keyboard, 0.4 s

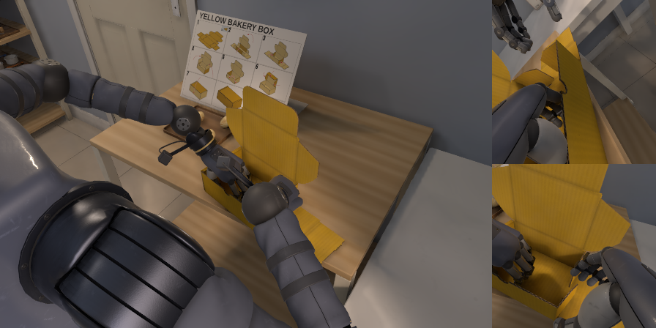R 12 617 562, -29 90 32, 66 -5 75, 63, tips 15 9 125, 21 86 126, 4 87 125, -12 85 121, -27 87 110. L -77 702 681, 7 99 8, -81 0 58, 41, tips 15 -19 124, 21 -75 125, 4 -75 125, -12 -75 121, -27 -78 109. Base. Camera 1500, -3 66 75, 100 5 0

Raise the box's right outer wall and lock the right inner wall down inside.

R> d12 f1 s13 k3 q15 l4 x11 thumb -1 -9 0 index 1 2 -1 L> d13 r8 w15 e6
